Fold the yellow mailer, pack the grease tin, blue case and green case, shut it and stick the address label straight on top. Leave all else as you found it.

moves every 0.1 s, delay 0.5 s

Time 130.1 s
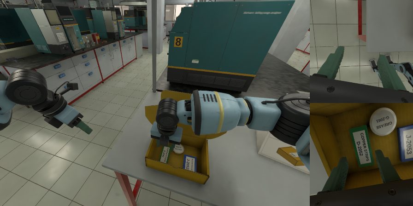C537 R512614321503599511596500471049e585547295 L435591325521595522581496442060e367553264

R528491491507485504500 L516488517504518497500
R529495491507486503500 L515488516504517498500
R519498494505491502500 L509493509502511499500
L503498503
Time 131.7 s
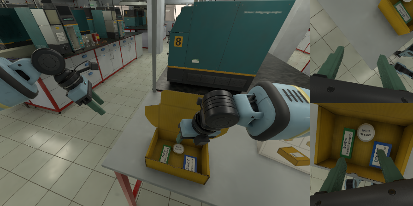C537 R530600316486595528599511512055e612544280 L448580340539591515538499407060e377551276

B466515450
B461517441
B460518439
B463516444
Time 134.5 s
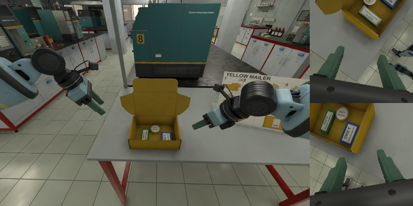C537 R546592331459583537579512560055e629548264 L448580340539591515538499407060e377551276

R505497520508486503500 L514504516
R503496521508486503500 L525504532
R503497528505489503500 L522503543
R501496537503493502500 L512499549
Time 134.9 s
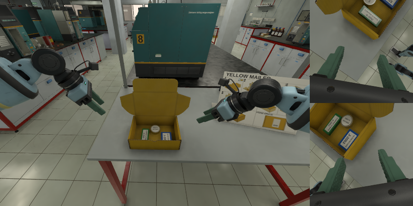C537 R550590340446577535562508578059e630550262 L448580340539591515538499407060e377551277

R498495541e474500528 L504494549
R495497540e472498527 L502493545501499500496
R486511528e475504522 L508512529501499500500
R475528514501501500481e481511515 L515535510501500500480
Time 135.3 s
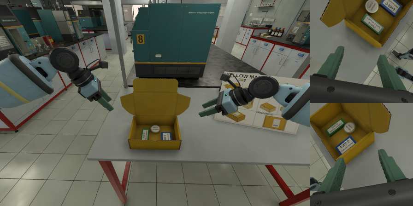C537 R551588350436570531546502589059e627554267 L456582351539591515538499407060e387552286

R472532506 L516542502
R476524504501501499461 L513533501501499500477
R486514500500503499500 L508518498500496500500
R494505494500506500479 L505507493500493500482e492500497
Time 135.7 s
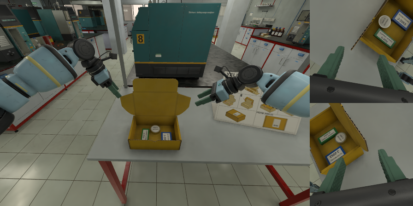C537 R549588365435570530543502590059e615555278 L459582369539591515538499408056e403550294

R497500491500511500500 L503500491500489500500
R497499490500515500500 L502500492500486500500
R495499492500517500500 L503500494500483500495
R494499493500518500495 L504500495500482501500
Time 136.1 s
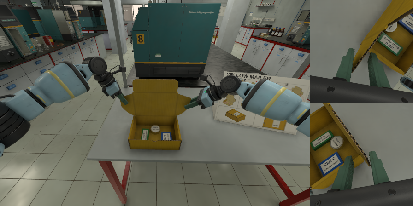C537 R539599367436570531545501589019e611559281 L465596369539591516540499408019e405557295

R495500494500518500500e502484499 L504500496500482500500
R496500496500518500500 L502500496500481500500
R496500496499519500500 L502500496499481500500
R496500496499519500500 L503500497499481500500
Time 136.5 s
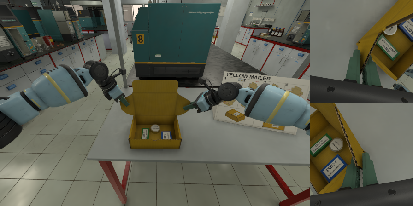C537 R537599364444570544562500579007e615555278 L466596366535591524557499418003e400556293

R496500498499519500500 L503500498500481500500
R496500498499519500500 L503500498500481500500
R495500498499519500500e486500510 L504500498500481500500
R496501498499520500500e483499512 L504500498500481501500
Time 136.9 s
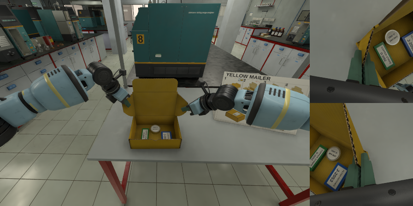C537 R535599361457570558581500559002e615551279 L468597364527591532577499437002e399555292

R495501498500520500500 L504500499500481500500e509494505
R495501498500519500500 L504501499501481500500
R495501498502518500500 L504501498503481500500
R494502498504518500500 L504501496505482500500
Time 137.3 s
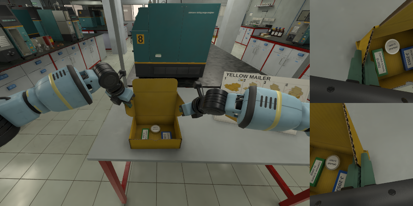C537 R532599360474570567594500535002e611552282 L470597363517591538592499460002e401555294

R496504495508515500500 L502503493509486499500
R499505491511511500500 L500505491512490499500
R501508489514506500500e497512500 L498508488515494500500
R502510489517503500500e500514498 L497509487518497500500
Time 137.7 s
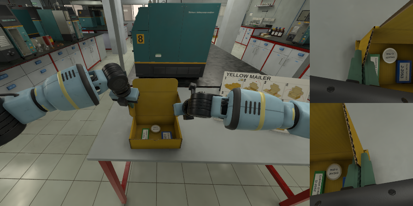C537 R529599359494568573600500509002e603552287 L473596362506590543599500487002e406553295

R503511489518502499500 L496511488519498500500
R503512490517502499500 L496512489518498500500
R502512492518502500500 L496512490519498500500
R502513493517502500500e494521499 L496513490518498500500
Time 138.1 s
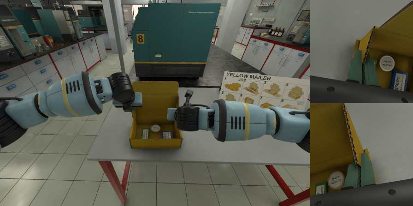C537 R528601356505555584600501494002e598557289 L474598358500582558600499501002e404555294

R503509495510502500500 L496510493511498500500
R503503498504502500500 L497504498
R503501500500502500500 L497502500501498500500
L497502501
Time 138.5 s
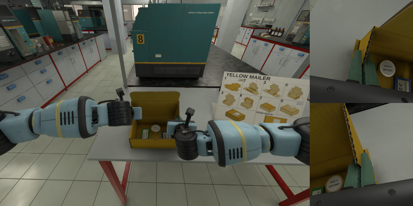C537 R527605352505529596600503494002e598566288 L474602353501562578600498501002e399562292

hold
L500500500500500500500
hold
hold
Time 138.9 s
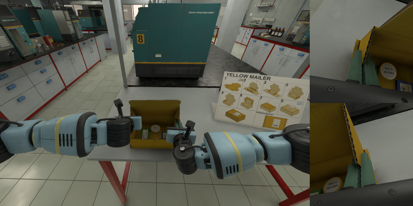C537 R527607350505519598600503494002e596569288 L474604351501554584600497501002e398565291

hold
L500500500500500500500
hold
hold
hold
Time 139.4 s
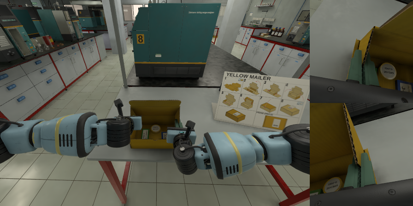C537 R528607350505519598600503494002e596569288 L474604351502554584600497500002e398565291

hold
L499500500500500500522
hold
hold
L501501500
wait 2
L500493491500498500500
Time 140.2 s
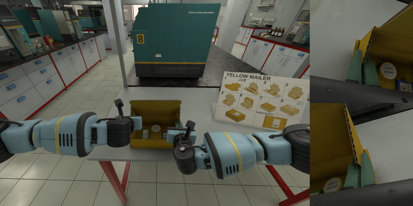C537 R528607350506520598600503493002e597569288 L474604351502554584600498500018e398565290

L501482475499497501500
L494477468497501505500
L481481471494508509500e477478490
L474484479492511512500
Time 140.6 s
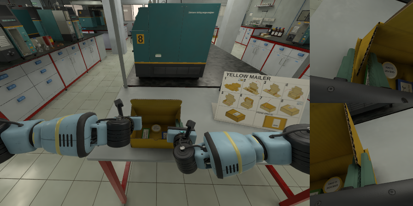C537 R528607350507520598600503493002e596569288 L474604351502554584600497500024e398565290

L477483488491512513500
L486481495491513512505
L494481501491513512500
L497482504490513512503
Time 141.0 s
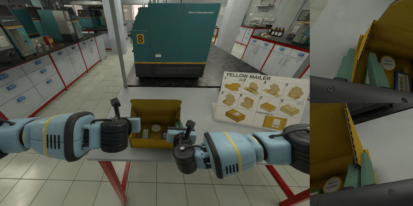C537 R528607350506520598600503493002e596569288 L470596339500557582600504497024e393560289

L498482505490512512500
L498482506490512511504
L498481506491512511500e505478501
L498482506491513511503
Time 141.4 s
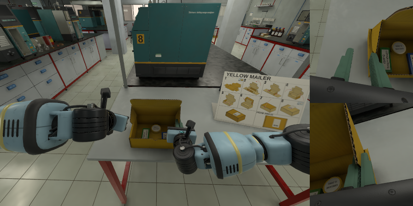C537 R528607350506520598600503493002e596569288 L464588336503568574595521476029e386550284

L499484507490513512500
L500484509492513512507
L503483511494514510500
L507482514496516510507
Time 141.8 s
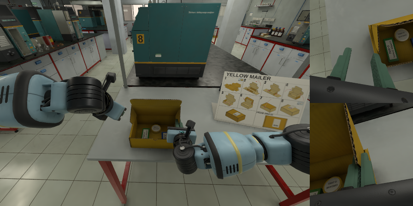C537 R528607350506521598600503493002e596569288 L463580339503578562584532456036e387541284

L512483518497517510500
L518484521497517509507
L522485521497516509500
L524486520497516509507
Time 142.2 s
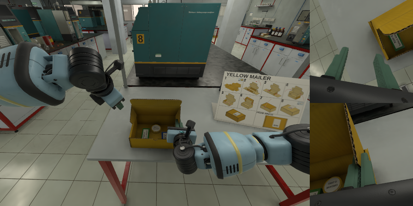C537 R528607350506521598600503493002e596569288 L463573343501585552566539436046e391535286

L525489517497517509500
L529493513498516509506e534490509
L537497508498514507500e539491509
L546501505498511506507
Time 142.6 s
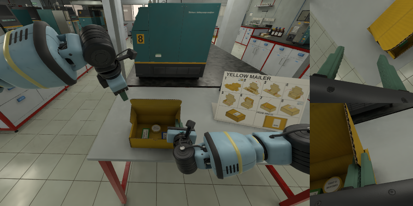C537 R528607350506521598600503493002e596569288 L470566351501588547542543420060e402530291

L551504504498509505500
L554506503499508503500
L554509502499507503500
L541512496499505502500
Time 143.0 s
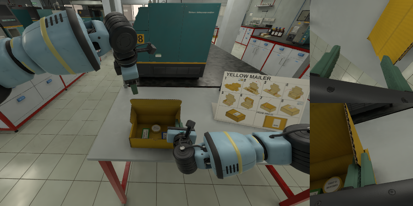C537 R528607350506520598600503493002e596569288 L484563357500590543516543411073e418526295

L519512486499503501500e510502500
L503514482497501500500e494502501
L498517483493500499500e494505502
L500521486490500500500
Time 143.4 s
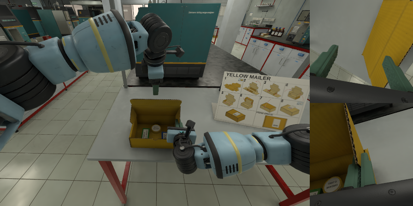C537 R528608350506520598600503493002e596569288 L506566358500591540502540409080e441528298

L501524490490500500500
L501527492491500500500
L500527493492500500500
L500527496493500500500
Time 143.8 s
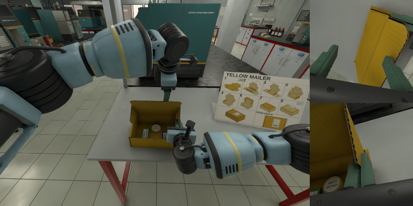C537 R528608350507520598600503493002e596570288 L511572352500594535500535406080e443529298

L500527498494500500500
L500526501495500500500
L500525504495500500500
L500523508495499500486
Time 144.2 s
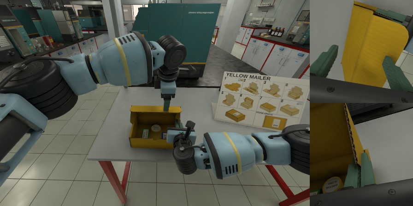C537 R528608350507520598600503493002e596570288 L511581348500598522500522402080e444535299

L500520511496500500500
L499515511499500500475
L499509507503500500500
L499505503504499500500
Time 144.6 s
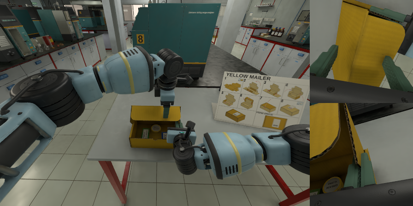C537 R528608350507520598600503493002e596570288 L511591348500599513500513401080e446542300

L499504500503499500497
L499504500501500500500
L500503500
hold
